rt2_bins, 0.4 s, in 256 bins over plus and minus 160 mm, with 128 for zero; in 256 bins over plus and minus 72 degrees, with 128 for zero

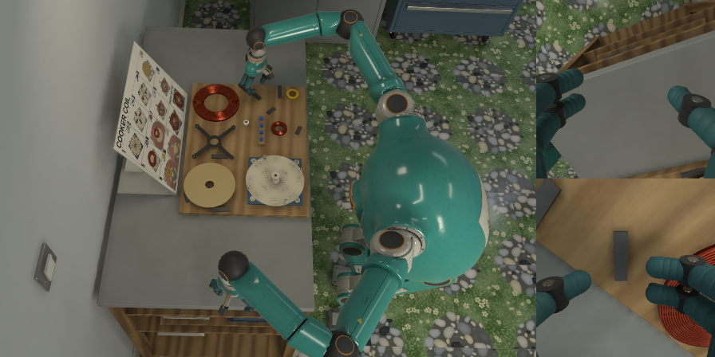R 538 -431 68, 0 1 -100, 59 81 1, 41, tips 0 -35 134, 12 23 131, -12 23 131. L 475 374 150, 0 0 -100, 97 -26 0, 69, tips 0 44 146, 12 -42 147, -12 -42 147. Base. Camera 383 821 1552, 3 -51 -86, -99 -14 4

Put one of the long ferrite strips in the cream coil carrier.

0 129 125 117 127 128 123 203 128 133 128 128 128 128 128 128 128 128 128 128 128 128 128 99 128 128 128 128 128 128 128 128 128 128 128 128
